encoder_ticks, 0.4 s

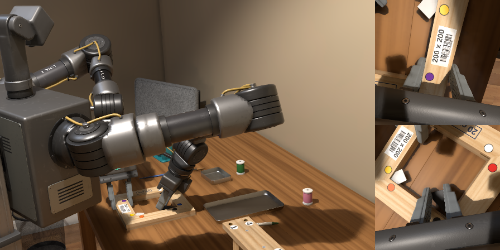R joints 103 41 -119 133 -42 5 -113, 357 -142 25, -17 45 -88, 94 35 0, 21. L joints 108 -5 -115 128 -44 -4 102, 293 -35 16, -11 -23 -97, -90 44 0, 40. Torso joints 627. Base. Camera -569 -1215 730, 66 68 -32, 70 -71 -6
3216,2512,698,3557,1572,2103,767,21,3273,1993,745,3503,1544,2001,3208,40,627,0,0,2048

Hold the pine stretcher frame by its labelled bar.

3216,2517,697,3552,1571,2110,759,0,3273,1993,745,3503,1544,2002,3207,30,626,0,0,2048
